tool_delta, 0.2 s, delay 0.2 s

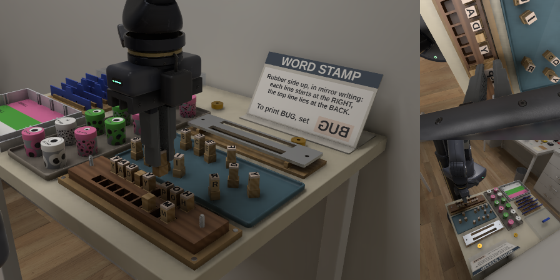R -62 251 509, 0 100 0, 67 0 74, 12. Base. Camera 333, 0 41 91, 100 -1 0

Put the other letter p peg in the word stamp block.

R502497502500500500497 B500500500
